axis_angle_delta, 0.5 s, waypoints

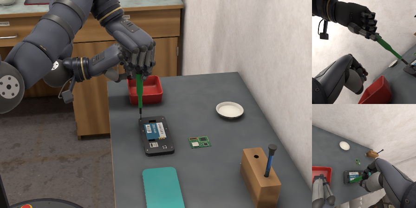R 411 -49 1021, 0 -10 -100, 93 -37 3, 3, tips 16 35 124, 16 59 125, 6 45 63, -10 43 56, -22 42 50. L 405 64 962, 84 25 -49, -51 3 -86, 0, tips 21 -44 80, 18 -48 125, 6 -43 74, -10 -40 67, -22 -39 60. Base. Camera 509 -868 1489, -6 83 -56, 100 7 -1

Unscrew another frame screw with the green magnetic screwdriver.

right position: -0.1 -0.1 0.1; gripper: 0.0; thumb: 0.2 1.9 -0.7; index: 0.3 -1.7 -0.7; middle: 0.0 0.0 0.0; ring: 0.0 -0.1 0.0; little: 0.0 0.0 0.0
left position: 0.0 0.0 0.0; thumb: 0.0 0.0 -0.1; index: 0.0 0.0 0.0; middle: 0.0 0.0 0.0; ring: 0.0 0.0 0.0; little: 0.0 0.0 0.0
base: 0.0 0.0 0.0
